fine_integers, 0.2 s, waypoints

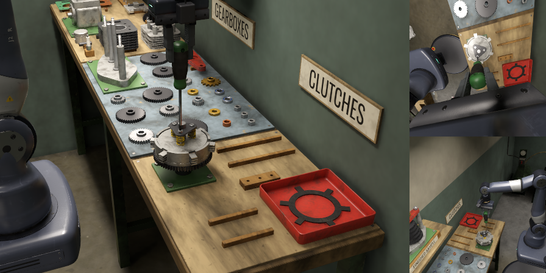R 432 82 306, -1 -1 -100, 100 4 -1, 31. Base. Camera 83 -880 715, 33 79 -51, 92 -39 0
43245,8215,30632,-21725,-22660,160,3098,0,0,0

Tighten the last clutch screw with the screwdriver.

43430,8138,30432,-26824,-16409,86,2127,13,-14,4
